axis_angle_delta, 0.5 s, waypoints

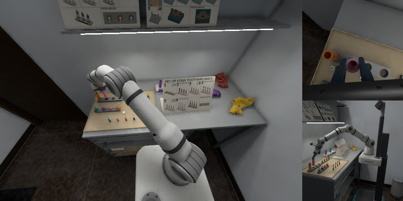R 646 516 149, 40 17 -90, 41 -91 1, 26. Base. Camera 0 146 759, 63 -4 -77, -7 -100 0

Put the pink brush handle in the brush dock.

position: 3.2 -18.4 2.9; rotation: 0.00 0.01 -1.00 18.2; gripper: 0.0
